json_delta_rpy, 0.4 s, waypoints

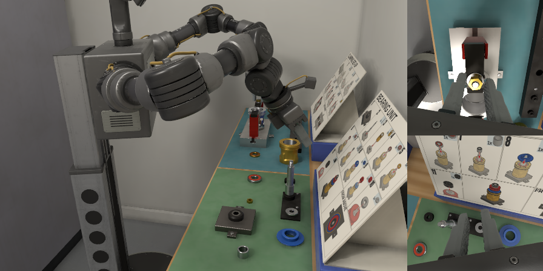R 550 -399 244, 54 8 -84, 14 -99 0, 19. L 565 281 158, 0 0 -100, 85 -52 0, 27. Base. Camera 262 -1233 608, 3 93 -37, 100 -5 -4

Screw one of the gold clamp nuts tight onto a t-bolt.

{"right": {"position": {"x": -0.1, "y": 0.0, "z": -0.4}}, "left": {"position": {"x": 0.0, "y": 0.2, "z": -0.2}, "rotation": {"roll": 0.3, "pitch": 0.2, "yaw": 50.8}}}
